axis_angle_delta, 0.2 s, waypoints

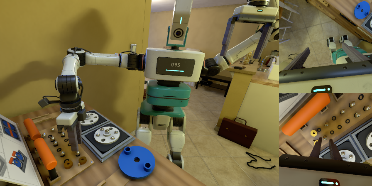R 456 -423 863, 0 0 -100, -100 -8 0, 28. L 294 220 1249, 0 0 -100, 0 -100 0, 128. Base. Camera 866 -182 1272, -93 0 -37, -3 100 7

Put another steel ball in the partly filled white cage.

right position: 0.1 -0.2 -0.4; rotation: -0.81 -0.56 0.15 0.4
left position: 0.0 0.0 0.0
base: 0.0 0.0 0.0
